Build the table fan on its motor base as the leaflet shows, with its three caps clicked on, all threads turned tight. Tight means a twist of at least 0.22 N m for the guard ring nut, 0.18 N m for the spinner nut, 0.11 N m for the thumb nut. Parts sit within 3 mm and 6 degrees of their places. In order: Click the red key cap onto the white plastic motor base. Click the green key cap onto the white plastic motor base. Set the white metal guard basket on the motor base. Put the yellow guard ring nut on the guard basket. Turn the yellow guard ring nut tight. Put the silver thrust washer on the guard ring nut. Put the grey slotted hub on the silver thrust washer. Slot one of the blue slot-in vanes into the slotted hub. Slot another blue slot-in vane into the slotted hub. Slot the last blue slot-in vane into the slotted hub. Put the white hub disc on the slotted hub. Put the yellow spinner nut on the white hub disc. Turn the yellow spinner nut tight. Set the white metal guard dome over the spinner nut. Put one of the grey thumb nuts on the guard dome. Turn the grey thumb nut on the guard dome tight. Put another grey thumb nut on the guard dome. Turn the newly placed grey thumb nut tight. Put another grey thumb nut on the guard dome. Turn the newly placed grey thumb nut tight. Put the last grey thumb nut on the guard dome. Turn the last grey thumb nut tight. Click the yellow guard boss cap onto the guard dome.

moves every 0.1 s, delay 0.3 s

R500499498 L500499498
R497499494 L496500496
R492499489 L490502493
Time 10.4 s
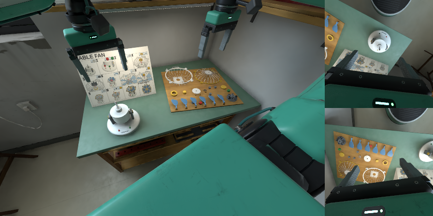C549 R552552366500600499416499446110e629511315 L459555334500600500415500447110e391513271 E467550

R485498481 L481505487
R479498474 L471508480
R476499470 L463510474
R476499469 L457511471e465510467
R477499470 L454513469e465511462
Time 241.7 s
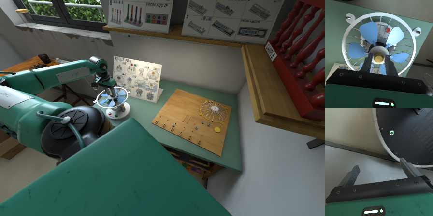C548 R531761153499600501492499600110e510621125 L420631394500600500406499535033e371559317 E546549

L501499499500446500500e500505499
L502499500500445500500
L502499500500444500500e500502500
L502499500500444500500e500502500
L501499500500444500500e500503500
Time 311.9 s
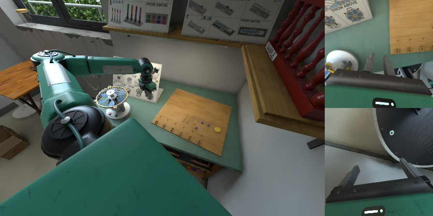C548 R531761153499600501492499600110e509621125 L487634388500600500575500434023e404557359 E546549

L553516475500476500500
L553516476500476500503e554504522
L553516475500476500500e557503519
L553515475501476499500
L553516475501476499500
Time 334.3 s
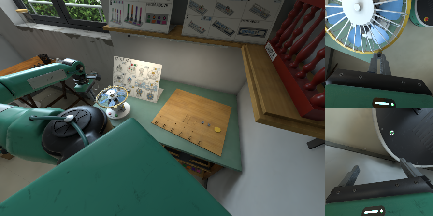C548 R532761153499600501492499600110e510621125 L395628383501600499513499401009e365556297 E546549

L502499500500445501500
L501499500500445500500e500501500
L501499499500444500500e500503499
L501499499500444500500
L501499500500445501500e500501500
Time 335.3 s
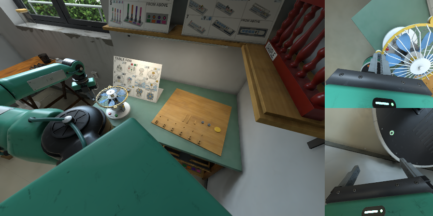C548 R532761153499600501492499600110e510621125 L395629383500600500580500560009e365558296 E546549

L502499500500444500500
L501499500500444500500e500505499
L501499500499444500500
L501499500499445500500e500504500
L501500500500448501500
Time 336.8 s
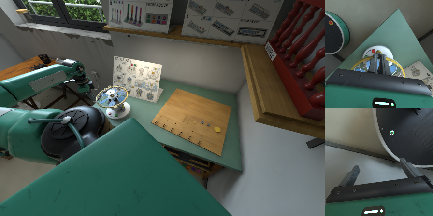C548 R531761153499600501492499600110e510621125 L395629383500600500491500600009e365560296 E546549

L501503500500557500500
L501503500500557500500e500499500
L501503500500557500500
L501503500500557499500e500499500
L501503500500557500500
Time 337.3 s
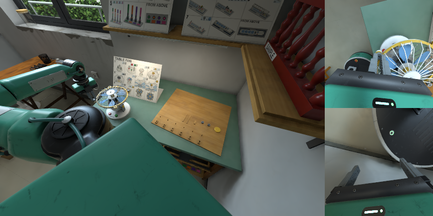C548 R531761153499600501492499600110e510621125 L395629383500600500581500558009e365558297 E546549

L501503501500557500500e500500500
L502503501500557500500
L502503501500557499500e500500500
L502503501500557499500
L502503501500557499500e500500500
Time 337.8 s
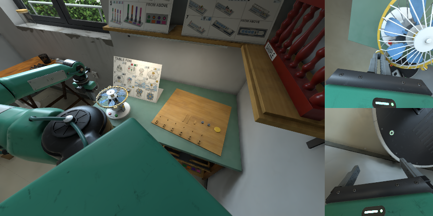C548 R531761154499600501492499600110e510621125 L394629383500600500591500458009e365556297 E546549

L502503500500557500500
L502503500500557500500e500500501
L502503500500557500500
L502503500500557500500e500501501
L502503500499557500500
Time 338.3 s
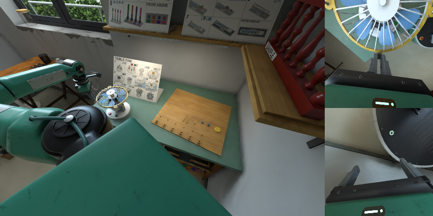C548 R531761154499600501492499600110e510621125 L395629383500600500510500401009e365555297 E546549

L502503500499557500500e500499501
L502503500500557500500e500501500
L502503500500557500500
L502503500499557500500e500499501
L502503500499553500500
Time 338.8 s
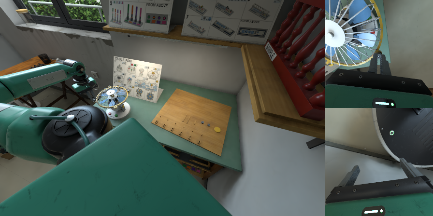C548 R531761153499600501492499600110e510621125 L394629383500600500419500441009e365555297 E546549

L502503500499534500500
L502503500500513500500
hold
hold
L502500500e500504500
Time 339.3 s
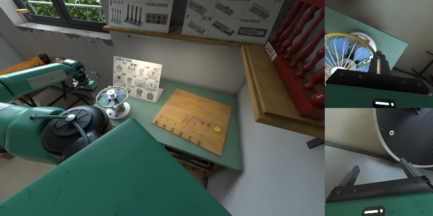C548 R531761153499600501492499600110e510621125 L395629383500600500402500519008e365553298 E546549

L502497500499497500500
L502497500500478500500
L501497500500457500500e500501501
L501498499500446500500
L501499500500444500500e500502500
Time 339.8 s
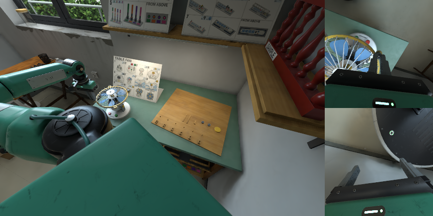C548 R532760153499600501492499600110e510621124 L395628383500600499401500513009e365553297 E546549

L501500500500444500500e500504500
L501499500500444500500
L501499499500444500500e500501500
L502499500500444500500e500504500
L502499500500445500500
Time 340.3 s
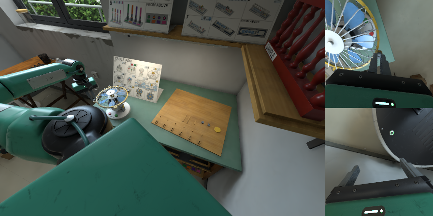C548 R532761153499600501492499600110e510621125 L395629383500600500435500424009e365555297 E546549

L501499500499445500500e500502501
L501500500499444500500
L501500500500444501500e499503500
L501499500500444501500
L502499499500444500500e499502499
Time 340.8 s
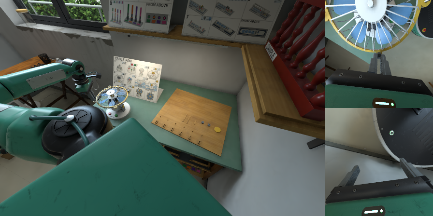C548 R532761153499600501492499600110e510621125 L395628383501600499533499406009e365555297 E546549

L501499500500444500500e500504499
L501499500500445500500
L501499500500445501500e501501500
L502499500500444501500e500503500
L502499500500444500500e500505499
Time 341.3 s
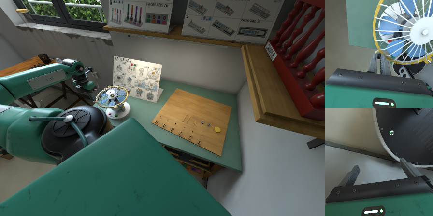C548 R532761153499600501492499600110e510621125 L395628383501600500598499482009e365556296 E546549

L501499500500445500500
L500499500500444500500e500501500
L501500500500444500500e500505499
L501499499500444500500
L501499499499444500500e500502500
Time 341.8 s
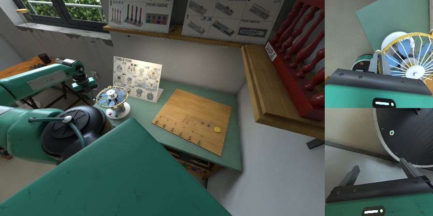C548 R532761153499600501492499600110e510621125 L395629383501600500566499575009e365558296 E546549

L502499500499444500500
L502499500500445501500e500503500
L501499500500444501500
L501500500500448500500e500504500
L501502500500468500500
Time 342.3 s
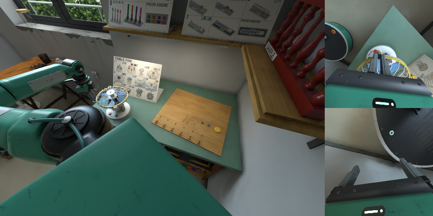C548 R532761153499600501492499600110e510621125 L395628383500600500467500594009e365559296 E546549

L501505500500492500500
L501503500500521500500e500499500
L501503500499544500500e500498501
L501503500499555500500e500497501
L501503500500557500500e500499500
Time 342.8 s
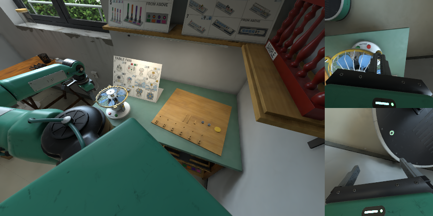C548 R531761153499600501492499600110e510621125 L395629383500600501423499564009e365559296 E546549

L501503500500557500500
L501503500500557500500e500499500
L501503500500557500500
L501503500501557500500e500498500
L501503500501557500500e500498500
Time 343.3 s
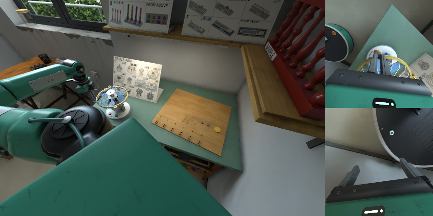C548 R531761154499600501492499600110e510621125 L395629383500600500512500599009e365558297 E546549

L501503500500557500500e500500500
L501503500500557500500
L501503500500557500500e500498500
L501503501500557500500e500500500
L501503501500557500500
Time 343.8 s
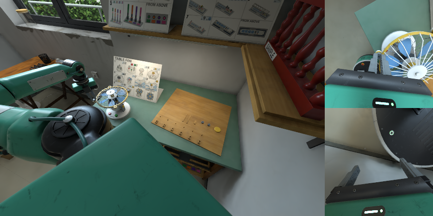C548 R531761153499600501492499600110e510621125 L395629383501600500592500540009e365556297 E546549

L501503501500557500500e499499500
L502503501500557500500
L502503501500557499500e500500501
L502503501500557499500e500502500
L502503501500557499500
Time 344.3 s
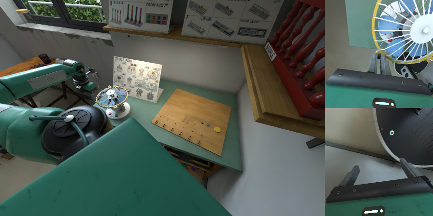C548 R531761154499600501492499600110e510621125 L394629383500600500580500441009e365555297 E546549

L502503500500557500500e500499501
L502503500500557500500
L502503500500557500500e500501500
L502503500500557500500
L502503500499557500500e500500501
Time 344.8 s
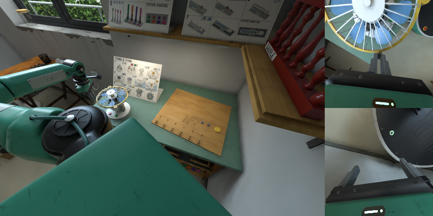C548 R531761153499600501492499600110e510621125 L394630383500600500489500401009e365555297 E546549

L502503500499557500500
L502503500499557500500e500500501
L502503500500557500500
L502503500500553500500e500501500
L502503500499534500500
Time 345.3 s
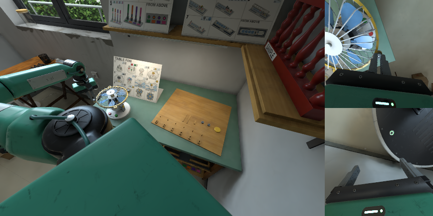C548 R531761153499600501492499600110e510621125 L395629383500600500409500460008e365554297 E546549

L502503500499513500500
hold
hold
L502500500500501500500
L502497500500497500500
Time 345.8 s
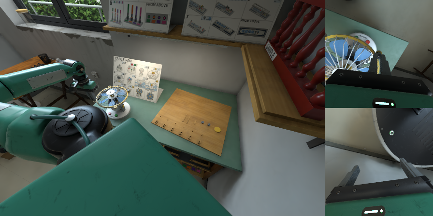C548 R531761153499600501492499600110e510621125 L395629383500600500402500519008e365554298 E546549

L501497500500478500500e500500500
L501497499500457500500e500502500
L501499499500446500500
L502499500500444500500e500501500
L502499500499444500500
L501499500499445500500e500503501
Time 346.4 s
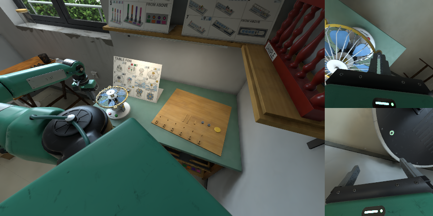C548 R532761153499600501492499600110e510621125 L395629383500600500403500476009e365554297 E546549

L501499500500445501500
L501500500500444501500e499503498
L501499500500444500500
L501499500500444500500e500504500
L501499500500444500500
